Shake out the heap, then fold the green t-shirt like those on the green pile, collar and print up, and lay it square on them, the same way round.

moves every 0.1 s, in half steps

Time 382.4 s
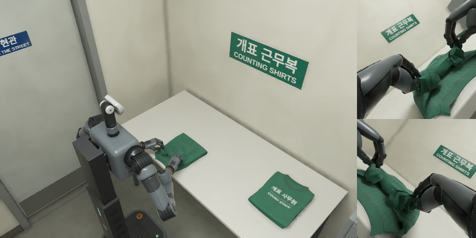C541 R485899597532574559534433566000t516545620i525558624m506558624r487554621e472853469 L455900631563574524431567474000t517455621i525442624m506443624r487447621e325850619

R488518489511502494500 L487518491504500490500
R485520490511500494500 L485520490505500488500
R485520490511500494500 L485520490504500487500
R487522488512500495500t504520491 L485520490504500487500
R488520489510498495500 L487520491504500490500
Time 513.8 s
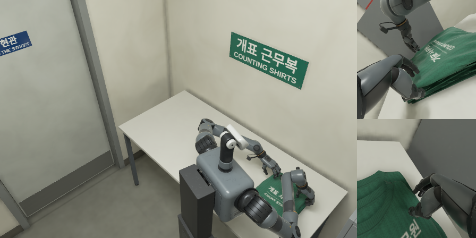C541 R678893513485598509591517463040t517519624i526575625m506575624r485575621e625851434 L640895558521596480431529566046t517484623i526422625m506421625r485422621e534821599

R498502490498536504500m500499500 L501500503495500496500t500496500i500502500
R499502488498534504500t500501500m500499500r500499500 L499502502497500497500t499500500r500501500
R498502490498532504500 L499500502497500497500m500501500
R500500491498528504500 Lt500501500
R498500495500520504500 L500500500498500499500
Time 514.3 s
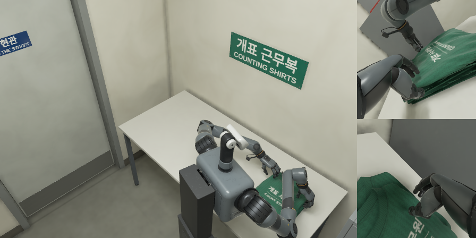C541 R678894510485598514574520435038t517519624i526574625m506574624r485574621e623852440 L640896559524594477432533565042t517482623i526424625m506423625r485423621e533823598

R500500496499514502500
hold
R500500500500502500500
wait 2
R498502499 L501502498
R497506501t500499500i500501500m500501500r500501500 L501506498502500501500t500501500i500499500m500499500
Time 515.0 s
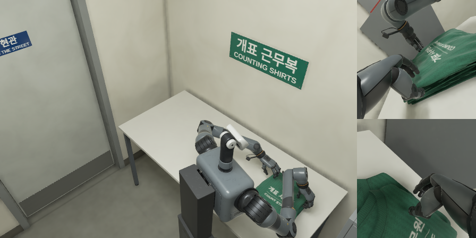C541 R677894510485598515570521432038t517520624i526574625m506574624r485574621e622853441 L640896558524594477432533565042t517482623i526424625m506424625r485423621e533824598

R497512503 L503508499505500502500
R497516503498500499500 L503510497506500505500t500502500m500498500r500499500
R497518501t500499500i500501500r500501500 L502514496506502507500i500499500m500499500
R497520501499498497500 L503516499506502507500
R497520501 L501516498507500508500
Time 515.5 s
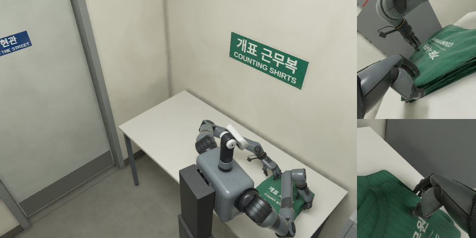C541 R677898510486598514571520432040t517518624i526575625m506575624r485576621e621853441 L640899558519596481431527567046t517484623i526422625m506422625r485422621e536823598

R498518499498500499500 L501514498506500505500
R498512499 L501510498505500504500e513492501
R498510499 L500510500503500503500
R498510499500500500500
hold
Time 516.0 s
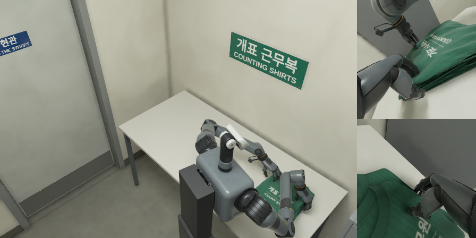C541 R677901510487598513571518432040t517518624i526575625m506575624r485576621e621853441 L640902558516598485430522568046t517484623i526422625m506422625r485422621e539822598

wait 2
Ri500502500
Rt500501500i500501500r500498500 Lt500498500i500502500m500502500r500502500
R497506501t500505500i500498500m500499500r501494500 L501500498t500496500m500501500r501506500
R497508503500502504500t501510499i500495500m500498500 L503500497501498503500t500498500m500502500r500502500
R496508505t501517497i499491499m500495499 L503502497500498500500t500497500r500505500
R494508504502500505500t502524493i499486497m500492498r500497500 L506502496497500497500t501490498i500506499m500504499
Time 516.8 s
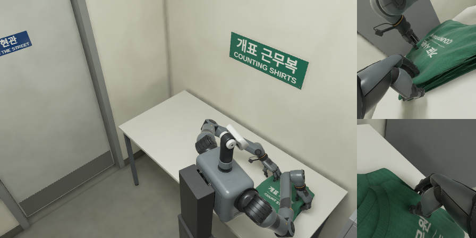C541 R676901511487598513570519431030t517526623i526571624m506573624r485570621e621853442 L641902557516598485429521567041t517482623i526424625m506424625r485426621e539822598

R494506504t502520494i499487497m500492498r500496500 L505502498495500496500t500496500i500504500m500505500
R497504503502500505500m500494499r500495500 L503500497495500496500t500497500i500504500m500505500r500503500
R499504502504500506500t501507499i500496500m500496500r500495500 L503500497495500496500t499499501i500503500m500504500r500503500
R500504500505500504500i500497500m500497500r500496500 L506500496495500496500i500504500m500505500r500505500
R497504501505500504500i500496500m500497500r500496500 L505502498495500496500t500497500i500504500m500505500
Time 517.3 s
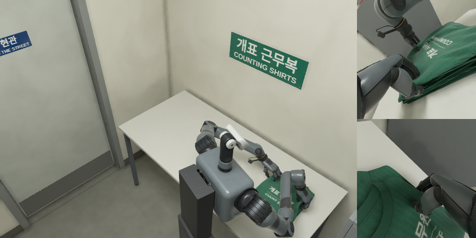C541 R675901512483597516570523433008t517539620i525561623m506565623r486564621e620854442 L642902556520596481431527566029t517475623i526430624m506430624r486432621e538825597

R497504503505500504500m500497500r500496500 L503502497495500496500t500496500i500504500m500505500r500505500
R497506503504500506500i500495499m500497500 L503502497495500496500t500496500i500504500m500505500
R497506503504500506500t501508498i500494499m500496500r500497499 L503502497495500496500t500496500i500504500m500505500r500504500
R496506505506500507500t501510497i499493498m500496499r500497499 L503502497494500493500t500501500i500504500m500505500
R496504505506500507500t502513495i499491497m500495498 L504502495494500493500i500504500m500505500r500505500
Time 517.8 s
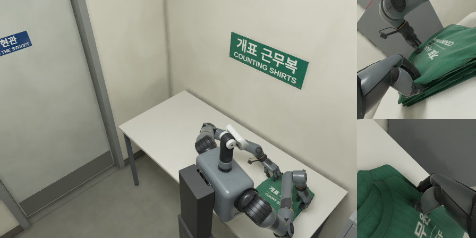C541 R675901512479596520569529433005t517539621i525560623m506562624r486561621e620854442 L643901556524594477432534565021t517474624i525436624m506437625r486438621e537828596

R496504505506500507500t503519492i499488496m500493498r500497500e502500495 L504504495494500495500i500504501m500506500r501506500
R496504505504500506500i499487496m500493498 L505504498494500495500i500504501m500506500r501506500
R497504503503500503500t503519492 L503504497495500496500i500505500m500506500r501506500
R497504503503500503500t503520491i499486495m500492497r500497500 L502504496495500496500i499507499m500507499r501506500
Rt503521491r500497499 Li499507499m500507499r501506499
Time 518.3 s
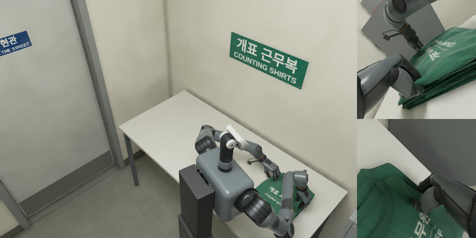C541 R674901513475594523568534434004t517540621i525559624m506561624r486559622e620854441 L644901555528592473434539564018t516477624i524442625m506443626r487446622e535831594

Ri499486495r500497499 Li499506500m500507499r500506499
Rm500492497r500497499 Li499506500m500507499
Rt503522490i499485494 Li499506499m500502499
Rr500497500 L499508502t501486497i500506497m500505497
Rm500491497 L499508502t502475494i499511495m500508496
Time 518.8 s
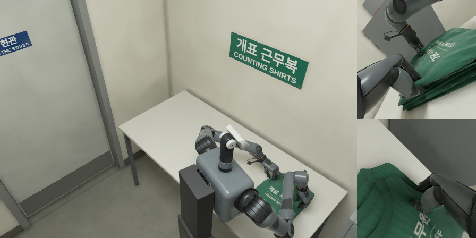C541 R674901513475594523567534434003t517540621i525559624m506560624r487557621e620854441 L644901555529591472434541563010t516476624i524450625m506448625r487452621e535831594

Lt504466488i499516492m500511494
Lt504470489
Rt503523490i499485494 Li499516493m500510495
Lt504472489i499517493
Lt504471488m500511495
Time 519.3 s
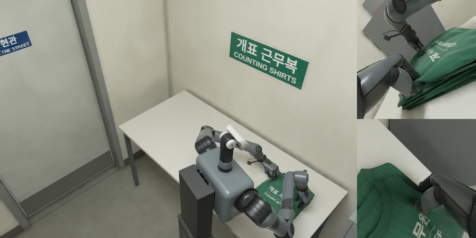C541 R674901513475594524567535435003t517540622i525559624m506560625r487556622e620854441 L644901555529591472434541563002t516469623i524451625m506450624r487452621e535832594

Rr500498499 Li499518491
Ri499484494 Lt504469488i499518491
hold
Rm500491496
Rr500498500
hold
R501502503 L499502502
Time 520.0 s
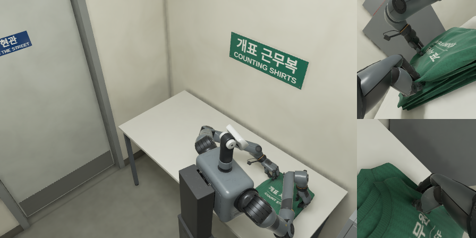C541 R674901513475594524567535435003t517539622i525558624m506560625r487556622e620854441 L644901555529591472434541563001t516469623i524451624m506451625r487452621e535832594

R502498501 L501498503
R504494502t503524489 L500494504
R504490502 L502488505
R504486500 L502486505
R504486500 L500486504
